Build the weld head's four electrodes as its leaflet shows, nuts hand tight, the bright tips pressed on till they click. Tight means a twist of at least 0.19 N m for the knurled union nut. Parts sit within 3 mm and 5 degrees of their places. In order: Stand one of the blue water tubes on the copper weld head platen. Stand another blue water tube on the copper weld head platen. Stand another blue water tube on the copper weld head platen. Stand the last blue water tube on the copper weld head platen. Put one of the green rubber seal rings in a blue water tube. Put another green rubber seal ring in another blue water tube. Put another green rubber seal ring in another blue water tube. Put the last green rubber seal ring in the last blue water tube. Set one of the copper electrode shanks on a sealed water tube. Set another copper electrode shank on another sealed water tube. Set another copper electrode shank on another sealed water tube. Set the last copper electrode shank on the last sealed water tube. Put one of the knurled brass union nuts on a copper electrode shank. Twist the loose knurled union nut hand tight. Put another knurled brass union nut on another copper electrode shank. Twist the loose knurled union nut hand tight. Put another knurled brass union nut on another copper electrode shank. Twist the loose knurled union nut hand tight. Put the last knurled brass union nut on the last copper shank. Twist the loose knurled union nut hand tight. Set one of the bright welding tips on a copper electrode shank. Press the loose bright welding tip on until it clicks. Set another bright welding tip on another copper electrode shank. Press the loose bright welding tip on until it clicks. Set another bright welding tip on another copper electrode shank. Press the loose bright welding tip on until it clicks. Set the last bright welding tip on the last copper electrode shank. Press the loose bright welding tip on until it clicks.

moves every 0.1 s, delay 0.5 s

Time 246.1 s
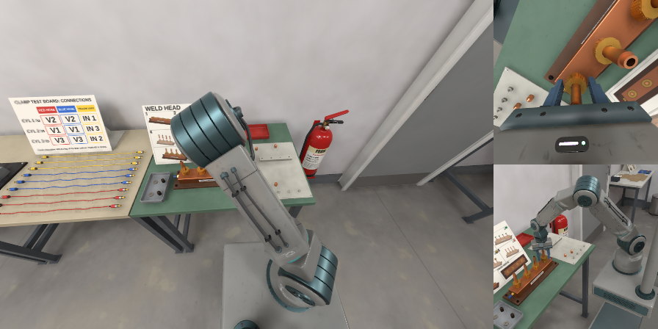C550 R488655377500600501419499559046e490544306 E498550

R500500500500443499500
R500500500500443500500
R500500500499444500500
R500499500500444500500
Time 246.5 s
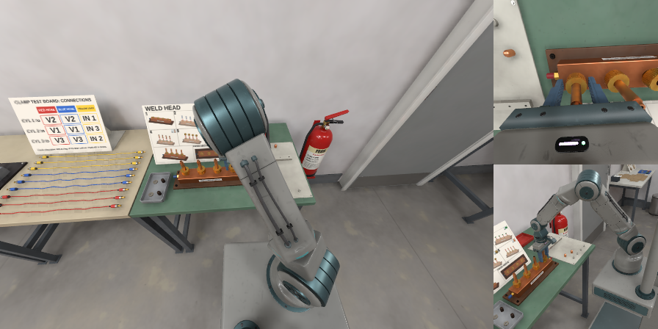C550 R488655377499600501402500479046e498541309 E498550

R500499500500444500500e514498505
R501500499500444500500
R500500500500443500500
R500500500500443500500
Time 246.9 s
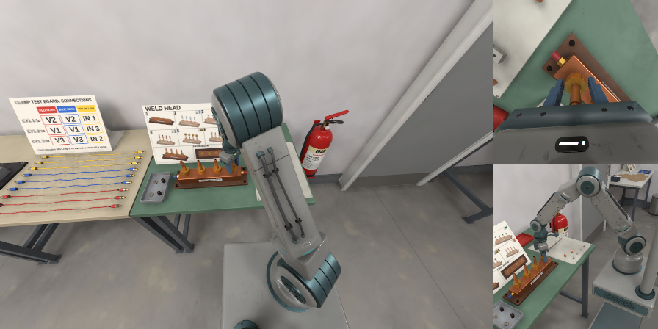C550 R488655377500600501450501413046e505539312 E498550

R500500500500444500500
R500500500500444500500e512500506
R500500500500444500500
R499500500500446500500
